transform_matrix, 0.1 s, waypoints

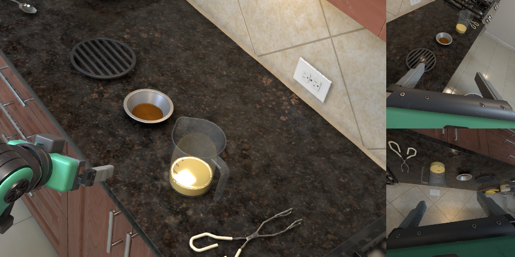R 410 -488 286, 74 31 -60, -47 87 -13, 110. L 576 128 317, 29 -74 -61, -90 -42 8, 110. Camera 93 -1051 1012, 51 50 -69, 79 -60 15
right matrix: -0.486 -0.469 0.737 0.410 -0.380 0.873 0.305 -0.488 -0.787 -0.132 -0.603 0.286; gripper: 0.110
left matrix: 0.317 -0.904 0.287 0.576 -0.525 -0.419 -0.741 0.128 0.790 0.084 -0.608 0.317; gripper: 0.110

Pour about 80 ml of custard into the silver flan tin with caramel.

stay
